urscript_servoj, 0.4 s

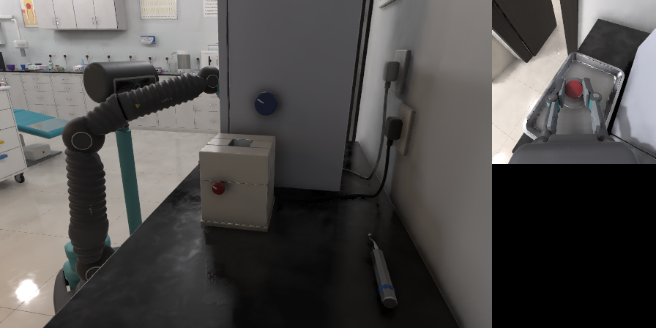R joints -75 -2 76 -1 51 1, 211 554 1018, 22 78 -59, 96 -27 0, 29. Torso joints 135. Camera 1008 -81 1242, -77 53 -35, 57 82 1
servoj([-1.3084, -0.0326, 1.3321, -0.0119, 0.8965, 0.0128])
rq_move(179)
set_torso([0.135])

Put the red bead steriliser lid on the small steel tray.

servoj([-1.3128, -0.0333, 1.3379, -0.0265, 0.8999, 0.0283])
rq_move(254)
